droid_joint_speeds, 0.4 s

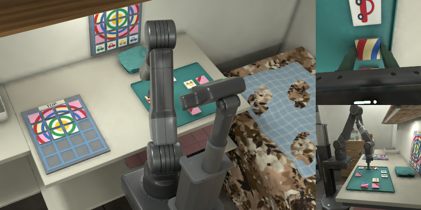R joints 19 42 104 0 34 -22, 430 -194 21, 0 0 -100, -6 100 0, 52. Torso joints 419. Base. Camera -678 526 1473, 57 -37 -74, -47 -88 7

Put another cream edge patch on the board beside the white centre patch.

[0.00, -0.03, 0.00, 0.00, 0.03, 0.00, 0.58, 0.000, 0.000, 0.000, 0.000]
